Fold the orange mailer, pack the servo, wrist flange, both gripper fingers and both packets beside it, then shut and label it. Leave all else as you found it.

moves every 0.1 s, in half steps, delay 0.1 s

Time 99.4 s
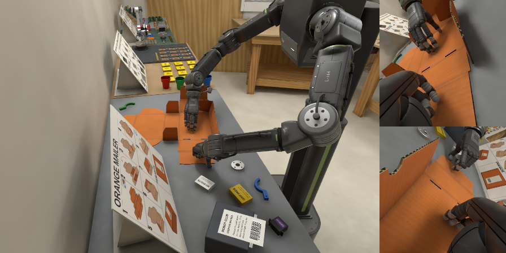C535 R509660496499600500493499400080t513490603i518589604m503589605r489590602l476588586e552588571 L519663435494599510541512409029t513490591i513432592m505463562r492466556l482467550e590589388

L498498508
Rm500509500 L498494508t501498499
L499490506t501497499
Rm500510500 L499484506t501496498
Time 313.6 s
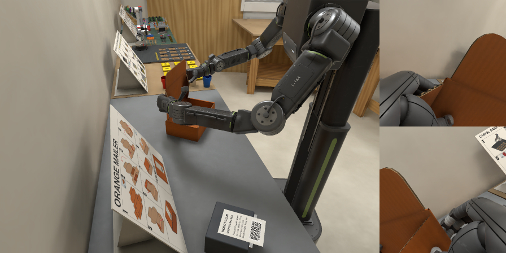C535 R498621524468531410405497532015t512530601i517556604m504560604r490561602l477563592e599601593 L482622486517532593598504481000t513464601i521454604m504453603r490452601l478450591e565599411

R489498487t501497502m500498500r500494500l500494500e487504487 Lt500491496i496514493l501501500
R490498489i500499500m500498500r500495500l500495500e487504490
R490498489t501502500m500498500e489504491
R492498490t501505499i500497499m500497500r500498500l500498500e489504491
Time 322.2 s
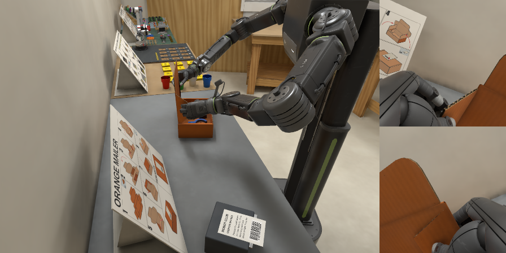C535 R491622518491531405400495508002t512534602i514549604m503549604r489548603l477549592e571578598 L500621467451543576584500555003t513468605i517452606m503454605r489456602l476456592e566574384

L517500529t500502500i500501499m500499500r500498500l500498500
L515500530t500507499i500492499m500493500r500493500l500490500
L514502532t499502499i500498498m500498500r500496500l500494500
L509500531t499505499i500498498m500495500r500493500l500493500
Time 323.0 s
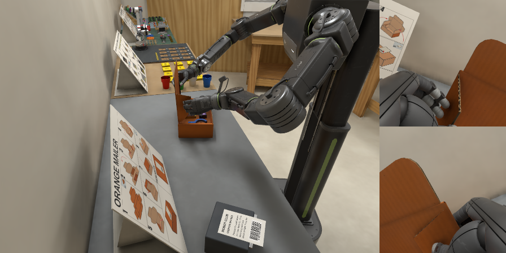C535 R491622518491531405400495508002t512534602i514549604m503549604r489548603l477549592e571578598 L504621476451543576584500555023t513478604i517440605m503445605r489445602l477444592e563577389

L501500522t500502500m500497500r500497500l500496500
Ri501482491 L504500498500510500500t500504500i500497500m500495500r500495500l500495500
Rt495524487i498485493m501493497 L506500466500522500500t500502500i501499501r500497500
L501500444502532501500t500504500i501496501m500495500r500495500l500495500
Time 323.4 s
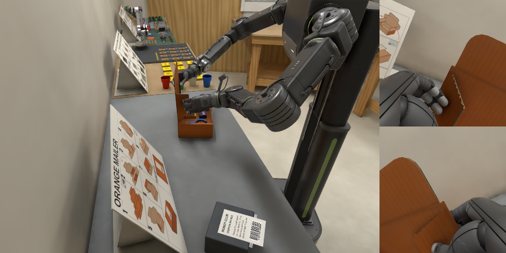C535 R491622518491531405400496508002t512534602i519548604m503548604r490548603l477548592e571578597 L504621479452543577585500553032t513482604i517437604m503439605r489439602l477437592e561578390

L495498439502538501500r500497500
L493500454501530498500e537472459
Li500500501e531496477
Li500502501e529520492
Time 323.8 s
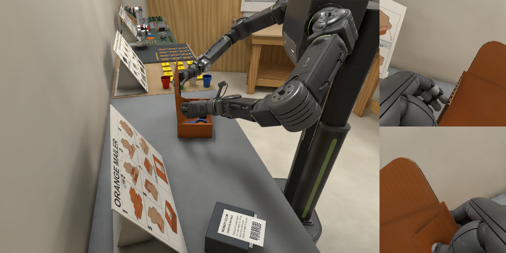C535 R491622518491531405400496508002t512534602i519549604m504549604r490548603l477548592e571578598 L504621469468542585594500535040t512486604i518433605m503435605r489434602l477433592e568571381

Rl501498499 L499500497500504500500t500502500i499501500m500499500r500499500l500499500e528528496
L490498485502514501500e526516492
L480498471505526503500r500499500
L472496462508532502500
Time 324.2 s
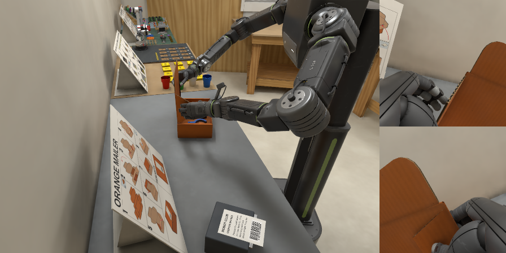C535 R491622518491531405400496508002t512534602i519549604m504549604r490548603l478548592e571578597 L503621468473542587595499530041t512487604i517434605m503434605r489434602l477432592e573574379

L470498465511532502500
L469502462510530499500
L466508451510530499500
L466508444512528500500
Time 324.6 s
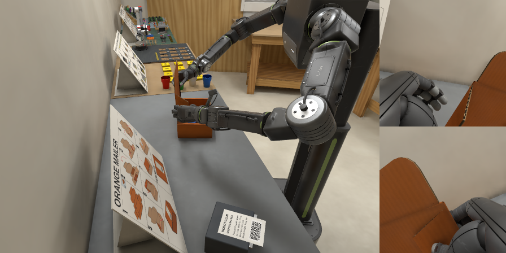C535 R491622518491531405400496508002t512534602i519549604m504549604r490548603l478548592e571578598 L498620463491537593599499510042t512488604i517434605m503433605r489433602l477432592e580582380

Rl501499500 L478502459511520502500e512560545
L490496482508510502500
L499496497
hold
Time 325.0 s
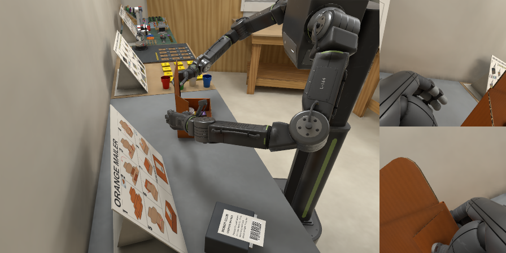C535 R491622518491531405400496508002t513534602i519549604m504549604r490548603l478548592e571578598 L494621455504531595600499496042t512488604i517434605m503433605r489433602l477432592e585594387

hold
hold
L499500506
L488500528500498500500
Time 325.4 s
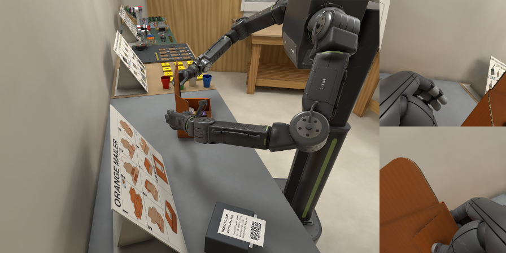C535 R491622518491531405400496508002t512534602i519549604m504549604r490548603l478548592e571578598 L494621455504531595600499496042t512488604i517434605m503433605r489433602l477432592e585594388

L477500549499496502500
Rt496524487i497484492r500497499 L480498560499494502500
L494498560
Ri500482491 L510498553
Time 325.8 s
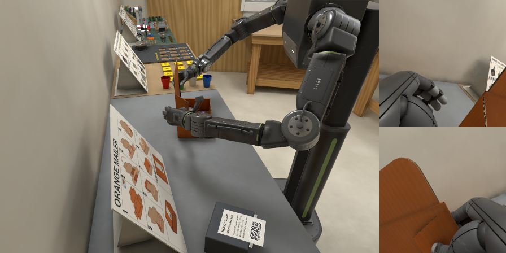C535 R491622518491531405400495508002t512534602i514549604m504549604r489548603l478548592e571578597 L491621463501531595600499499042t512488604i517434605m503433605r489433602l477432592e581596391

Ri503481491 L520498547t500499500r500501500l500501500
L520500545i500501500m500501500
Ri500482491l500499500 L513500543t501497500i500502500m500503500r500503500
Ri499483492 L507498539t501496500m500501500l500502500
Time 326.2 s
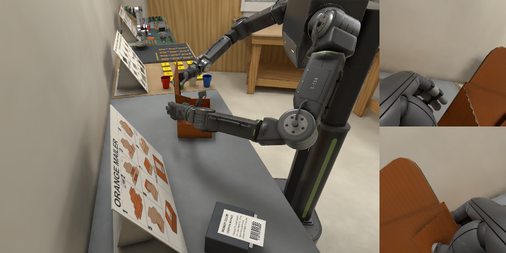C535 R491622518491531405400495508002t512534602i518548604m504549604r489548603l478548592e571578598 L494621472501531595600500499040t512487604i517434605m503434605r489434602l476433592e579595391

L503498534t501489499i500505500m500503500r500504500l500504500
L498500529t502480496i500511499m501505499e480494509
L496498526t502479494i500512498m501506498r500504500l500505500e480494509
L496500521t502485496m500504499e483496508
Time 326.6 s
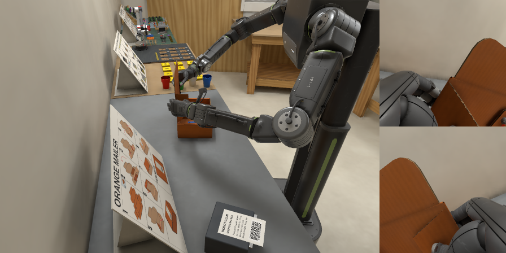C535 R491622518491531405400496508002t512534602i518549604m504549604r489548603l478548592e571578598 L494621478501531595600500499024t513475603i517439605m503438605r489438602l476436592e576595393

L496500518t501488496i500513497m500508499r500506500l501506500e486498508
L495500516i500513497m500508499r500506500l501505500e488500509
L496498514t502490497i500513497r500505500l500505500e488500509
L494498513t502488496i500511497m500504499r500504500l500504500e490500508
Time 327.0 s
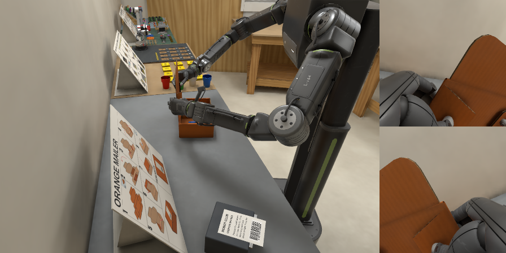C535 R491622518491531405400496508002t512534602i518549604m504549604r489548603l478549592e571578598 L493621481501531595600500499006t513466601i517448603m504447603r489445602l477443592e574594394

L495498511t502489496i500509498m500503500r500503500l500504500e490500508
L495500511t502487495i500511497m500504500r500503500e490500508
Lt502486494i500512496m500505499r500503500l500503500e493500508
L498500511t502484493i499514495m500506498r500503500
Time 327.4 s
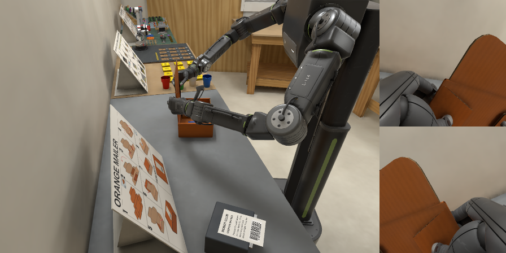C535 R491622519491531405400496508002t512534602i518549604m504549604r489548603l478549592e571578598 L491621481500531595600500500002t513464601i518450604m504449604r489449602l477447592e572594395

Lt503482492i499514495m500506498r500503500l500503500
L498500511t503481491i499515495m500506498r501505498
Li500515494m500507497r501505498
R502500497r501496499l499498499
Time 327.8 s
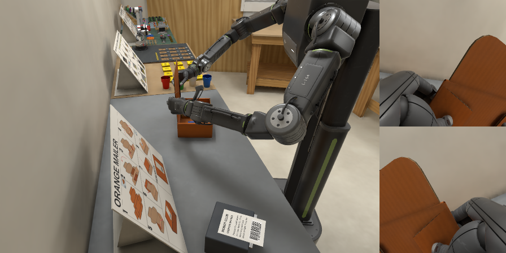C535 R491622519491531405400496508002t512534602i518549604m504549604r489548603l478549592e571578598 L491621481500531595600500500002t512465602i516450604m503450604r489450602l477450592e572594395

R505496496t495520489i499485493m500494497
R505496496499496497500t494515493i499488495m500495498r501497499 Lt503484493i500512496m501505498r500503499
R508496495499494497500t496510496i500492497m500497499r500498499l501499500 L508500507t502489495i500509497m501504498r500502499
R508496495500492496500t499504499i500497499m500499500r500499500l501500500 L510500503t501496498i500503499m500501499r500501500
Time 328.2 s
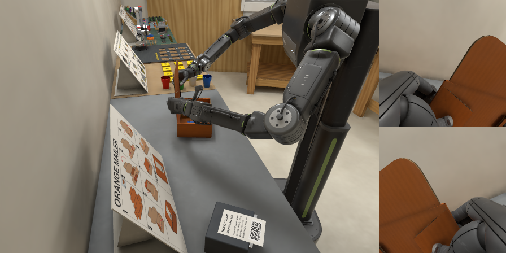C535 R491621519492531405400497507003t511533602i517549604m503549604r490548603l476548592e571577598 L490621482501531595600500500002t512465602i516451604m503450604r489450602l477450592e572594396

R508498495500490496500t501500500i500501500m500501500r500501500l500501500 L512500503t500500499i500500499m499500500r501500500
R508498498499492495500t501500500i500502500m500502500r500502500l500502500 L512500500t500501500i500499500m499499500r500499500l500499500
R508498502498492496500i500501500m501500500r500500499l500501500 L509500496i500499500
R508498510499496497500m500501500r500501500 L509500489i500499500m500499500r500499500l500498500
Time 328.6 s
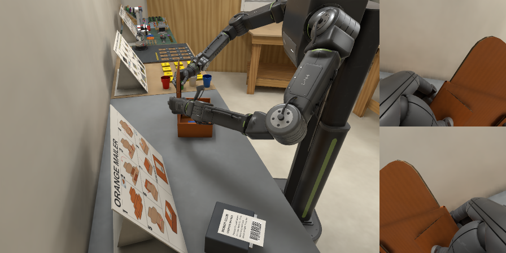C535 R492621519498531405400499502006t511531603i518550604m503550605r489550603l477550592e568573598 L492621482501531595600500499005t512467602i516449604m502449604r490449603l477450592e572594395

R508498517t501498499i500503500m500503499r500502500l500503500 L509498482t500502500i500497500m500497500r500497499l500497500
R510500525t501489500i500511500m500510499r500511500l501513499 L508498475t500511501i500490500m500491500r500492499l500490499
R509500531t501493500i500506500m500505500r500507499l501508499 L507498469t501508501i501493501m501494501l501491499
R507498546t501489501i500507501m500506501r501509498l500509499 L507498453t501513501i501491501m501492501r500491500l501491499
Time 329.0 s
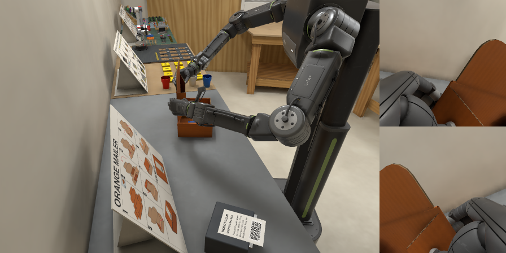C535 R493621522499531405400500501020t512524603i518557605m504557604r489557603l477558592e568570599 L493621479501531595600500499020t512475603i516442604m502442604r489443602l477442592e575594393

R506498562t501491501r500504499l500504500 L505500438t501511501i501497501m501497501r500496500l500495500
R505498576t500493501i500504501m500504501r500504500l500504500 L505500423t500507501i500498500m500497500r500497500l499497500
R505500576t500498500i500501500r500501500 L504500425t500501500m500499500
R505500553t499501500 L504498447502500501500t500498500
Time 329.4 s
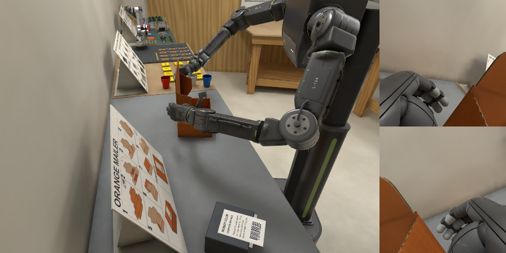C535 R494621534499531405400500501035t513515604i518562606m503562605r490563602l477564591e571567603 L494621467501531595600499499036t513486604i517437605m503438605r489437602l477436592e580595391

hold
hold
hold
hold
R502498501
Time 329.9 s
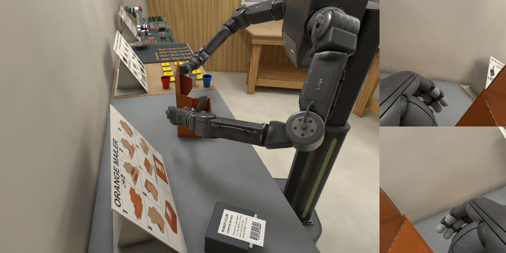C535 R494621538499531405400500501034t512516604i518562605m503563606r490563602l477564591e572565604 L494621462501531595600500499034t513484604i517437605m503437605r489437602l477435592e584596390

hold
R506476501 L497504501500500493500t500502500i501498500m500498500r500498500l500498500
R513434501 L490510501499500478500
R518396501 L486516501500498465500t500503500i500497500m500497500r500497500l500497500e455464489
R521378504 L484518500502498459500e450460490
